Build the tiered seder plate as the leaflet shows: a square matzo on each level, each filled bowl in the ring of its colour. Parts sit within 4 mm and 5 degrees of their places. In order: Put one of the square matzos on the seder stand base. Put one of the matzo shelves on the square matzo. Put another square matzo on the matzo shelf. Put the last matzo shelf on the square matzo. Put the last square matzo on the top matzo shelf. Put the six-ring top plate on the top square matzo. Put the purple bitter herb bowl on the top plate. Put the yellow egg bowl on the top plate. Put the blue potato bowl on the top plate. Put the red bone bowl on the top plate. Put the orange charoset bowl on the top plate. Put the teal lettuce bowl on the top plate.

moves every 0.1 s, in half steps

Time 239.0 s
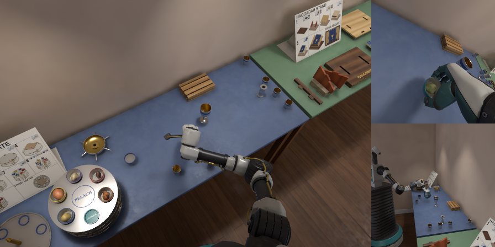C559 R505801404502600494497507600053t515514624i521581625m503582626r487575622l472577609e577758344

R442482469498462504500
R443480468498462504500
R445480467498464504500
R443478465498464504500
R445478464498464504500
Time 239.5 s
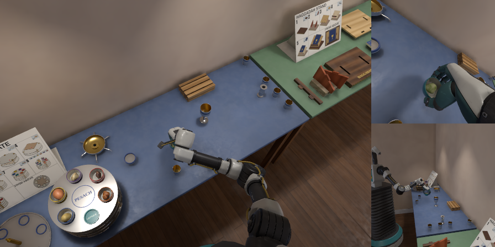C559 R490797396501600492464508593053t515514624i521581625m503582626r487575622l472577609e570762342

R445476464498462504500
R446476462498462504500
R448476461500464503500
R446476460501464504500
R448474458501464504500
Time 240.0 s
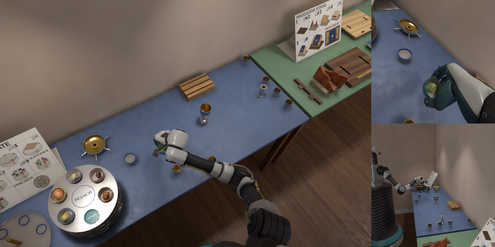C559 R475791386501600493433506574053t515514624i521581625m503582626r487575622l472577609e561765339

R454474461498466504500
R471482475500478503500
hold
R500496497
hold
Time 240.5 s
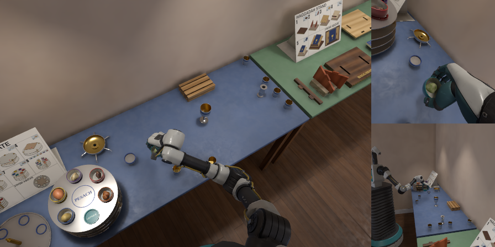C559 R469788382500600492424505564053t515514624i521581625m503582626r487575622l472577609e556766337

hold
hold
R481486479499486501500
R462478462500472503500
R451472453500466503500
R451470453501464504500
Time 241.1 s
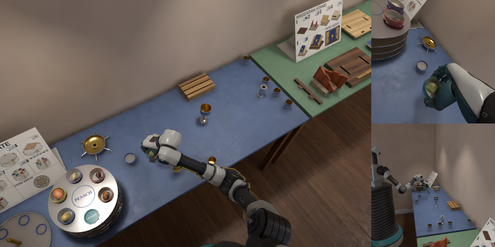C559 R463785376500600492415504552053t515514624i521581625m503582626r487575622l472577609e550767335

R454468453500464506500t499517498m501493499
R454468453500464506500
R455468451500466503500
R457468450500466503500
R455466449501464504500
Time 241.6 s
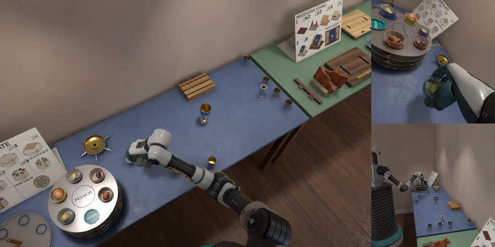C559 R451778364499600492403501523053t514514624i522581625m504582626r487575622l472577609e537767331

R455466449501464504500
R457466447501466504500
R460466447501466504500
R458466446500464503500t502518497
R457468444500466503500
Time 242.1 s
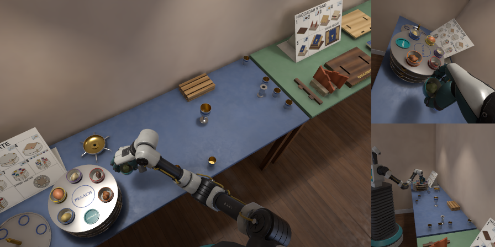C559 R441771353498600493400498494053t514514624i522581625m504582626r487575622l472577609e523764325

R459470443501466504500
R459470443501466504500
R460470442501464501500
R460474442501466501500
R459478440503466503500
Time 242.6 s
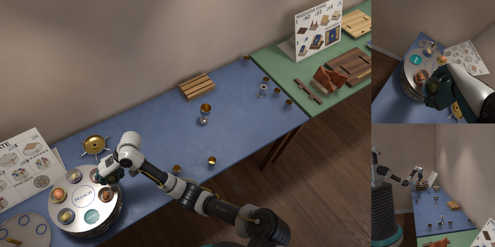C559 R428764337499600493408496461053t515514624i522581625m504582626r487575622l472577609e508757317

R457482439503466503500
R460488439504466502500
R462494438503466500500
R463502439503466500500
R464508438504466502500
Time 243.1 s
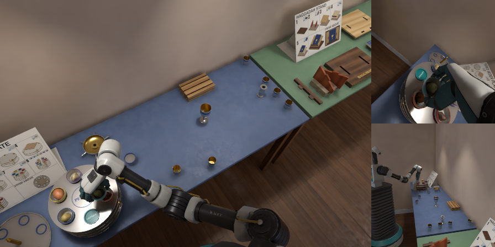C559 R418763322500600495425497434053t515514624i522581625m504582626r487575622l472577609e497748308

R467516441504466502500
R468520442504466502500
R475524449506470500500
R482524457506474500500
R489518467503480500500
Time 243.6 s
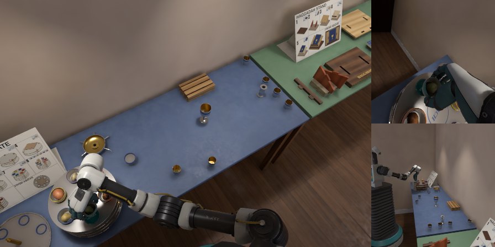C559 R410769309500600499446500416053t515514624i522581625m504582626r487575622l472577609e490740300

R492510480501488501500
R498504489
hold
R503496497500500500500
hold
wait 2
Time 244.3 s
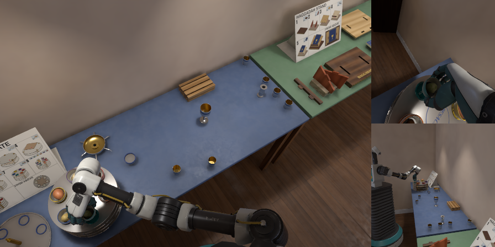C559 R409771306500600500451500413053t515514624i522581625m504582626r487575622l472577609e489739298

hold
hold
R504496499
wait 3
R502502496t502517497i499490499
R502510496
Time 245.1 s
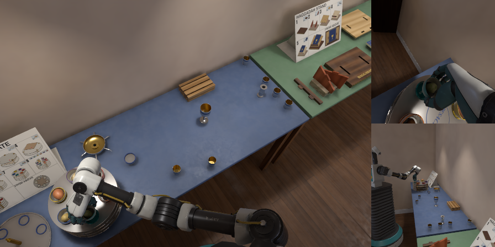C559 R409771307500600500451500413053t515514624i522581625m504582626r487575622l472577609e489739298

R503520494
R503528494500498500500
R503528494
R503524494
R503514497
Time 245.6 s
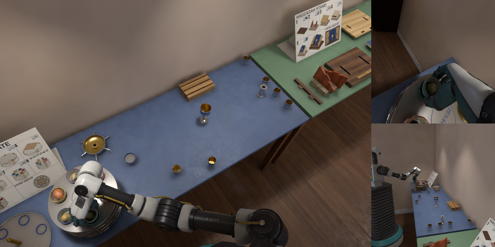C559 R409778306500600500451500413053t516514624i521581625m504582626r487575622l472577609e490741298

R503508497t500513499i499493500m500495499
Rt500504500i500497500m500498500
Rt500499500i500501500m500501500r500501500l500501500
Rt500497500i500503500m500503500r500504500l500504500
Rt500495500i500505500m500505500r500506500l500506500
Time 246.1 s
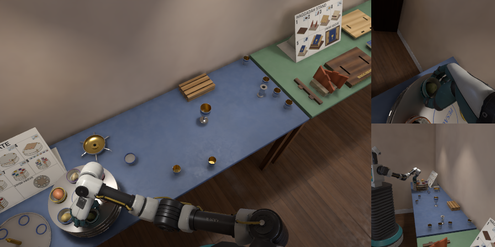C559 R410780306500600500451500413056t516512624i521583625m504583626r487576622l472579609e490742298

Rt500493500i500506500m500506500r500512500l500511500
Rt499495500i500503500m500503500
Rt499498500r500506500
hold
hold
R501488499
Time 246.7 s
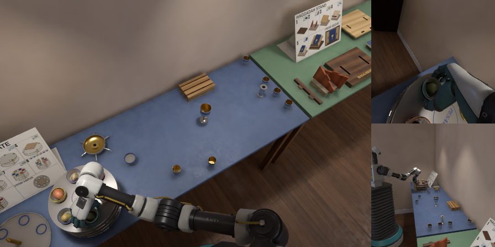C559 R410780306500600500451500413067t515506624i521587625m504588626r487588622l472590609e490742298

R502476496
R500456494501500501500
R499442487501498504500t500497500i500503500m500502500r500503500l500503499
R494430476501496507500
R490426463500494511500
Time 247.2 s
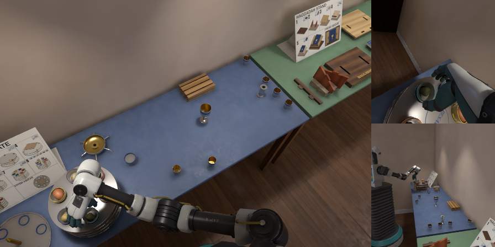C559 R409769304497600500453499412070t515504624i521590626m504589626r487590622l472592608e489740297

R485428448499492517500
R483434440498492518500
R483436431499490520500
R484438433499490520500
R488444437498490518500
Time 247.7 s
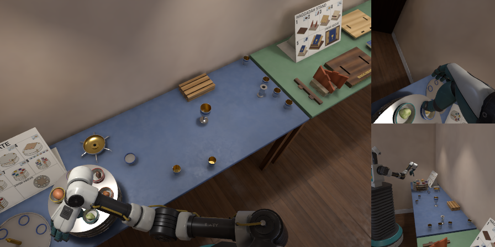C559 R404752289481598499460491409072t515503624i521590626m504590626r487590622l472592608e487738288

R489454447496492517500
R493466460498496513500
R498478474498498507500
R501488486500498503500
hold
